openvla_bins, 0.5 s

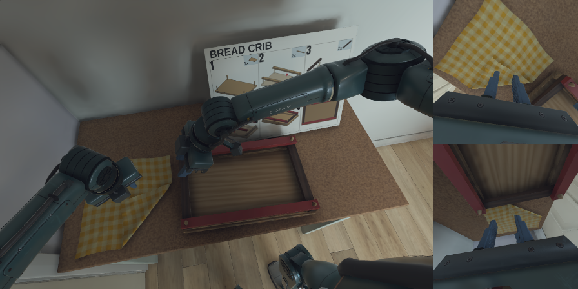R -90 53 569, -46 51 73, 17 86 -48, 38. L -233 113 564, -7 35 93, 79 -55 27, 28. Base. Camera 639, -3 -48 -88

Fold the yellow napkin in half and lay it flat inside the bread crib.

90 122 134 128 127 129 89 112 149 152 132 129 135 64 128 128 128
